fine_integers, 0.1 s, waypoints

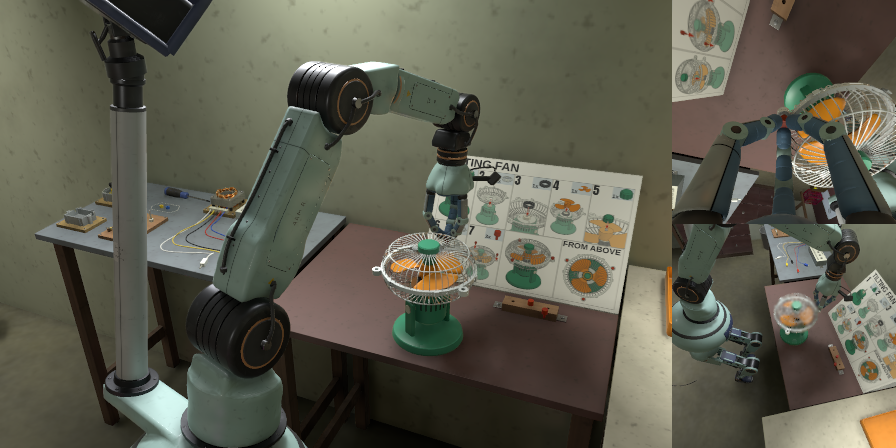R 495 -40 192, -10 -3 -99, -97 -21 10, 6, tips 0 -11 147, 10 6 146, -9 5 147. Base. Camera -505 -633 797, 66 60 -45, 65 -76 -5
49483,-4008,19188,23815,-19146,-949,590,0,-1085,14681,974,562,14629,-941,524,14655,0,0,0

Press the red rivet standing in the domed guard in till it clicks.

49331,-4138,18388,23778,-19239,-938,647,0,-1098,14718,967,570,14725,-1033,615,14739,16,7,-1
